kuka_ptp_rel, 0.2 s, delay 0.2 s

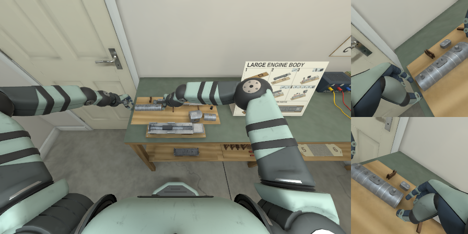R joints 104 5 59 82 36 15 -6, 586 75 908, -1 37 -93, 100 2 0, 17, tips 13 19 105, 13 59 106, 5 37 62, -8 34 56. L joints 124 42 23 97 12 2 -29, 582 263 910, 0 -27 -96, -100 -2 1, 16, tips 12 -19 105, 13 -60 105, 5 -36 62, -9 -34 56. Torso joints 732. Base. Head 0 55. Camera 128 2 1454, 57 0 -82, 0 -100 0

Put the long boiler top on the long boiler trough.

R: PTP_REL {A1 -1.15, A2 -0.64, A3 -0.53, A4 -1.54, A5 -0.67, A6 -0.54, A7 -0.51}
L: PTP_REL {A1 -1.70, A2 -0.32, A3 0.03, A4 -1.20, A5 -0.90, A6 -0.08, A7 -0.22}
L: GRIP(15.4)
